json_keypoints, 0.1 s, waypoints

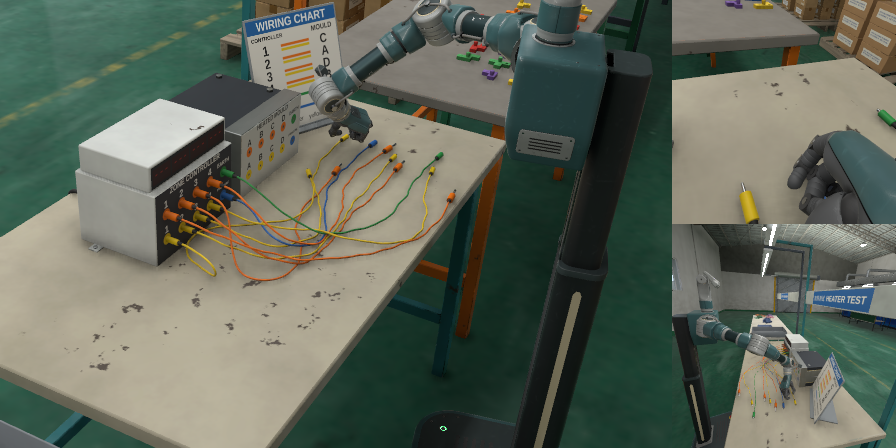R 515 -443 881, 24 -39 -89, -84 -54 0, 22, tips 17 22 107, 17 72 107, 6 44 74, -10 40 66, -21 39 60. Base. Camera 108 1688 1948, 16 -83 -53, -97 -24 7
{"arm": {"points": [485.7, -397.0, 987.7, 532.5, -432.1, 880.8, 497.4, -454.5, 880.9], "thumb": [17.0, 21.5, 106.6], "index": [16.6, 72.4, 107.1], "middle": [6.3, 43.8, 74.2], "ring": [-9.8, 39.9, 66.3], "little": [-20.8, 38.8, 59.5]}, "base": [0.0, 0.0, 0.000]}

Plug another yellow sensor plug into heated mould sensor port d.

{"arm": {"points": [488.4, -404.0, 981.8, 535.2, -439.0, 874.9, 500.1, -461.5, 875.1], "thumb": [16.1, 21.3, 106.6], "index": [16.4, 72.4, 107.0], "middle": [6.3, 43.8, 74.1], "ring": [-9.8, 40.9, 65.6], "little": [-21.3, 38.5, 59.5]}, "base": [-0.3, -0.1, 0.000]}
